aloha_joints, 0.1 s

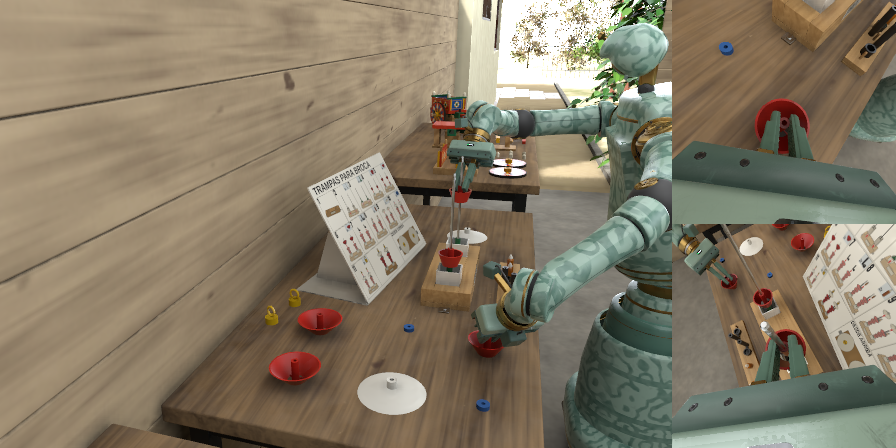R joints 98 -3 -76 75 -119 70 -17, 544 210 975, 17 66 -73, 97 -26 -1, 13. L joints 75 80 -91 45 -57 93 -141, 442 610 787, 33 -58 -74, -87 -49 -1, 13. Torso joints 215. Base. Camera 425 1588 1344, 29 -90 -33, -95 -31 -2
[1.308, 1.390, -1.585, 0.788, -0.997, 1.619, -2.460, 0.11, 1.718, -0.055, -1.328, 1.315, -2.085, 1.215, -0.295, 0.12, 0.215, 0.000, 0.000, 0.000]

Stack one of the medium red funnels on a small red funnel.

[1.308, 1.390, -1.585, 0.789, -0.996, 1.619, -2.460, 0.09, 1.631, -0.046, -1.372, 1.324, -2.127, 1.141, -0.278, 0.09, 0.215, 0.000, 0.000, 0.000]
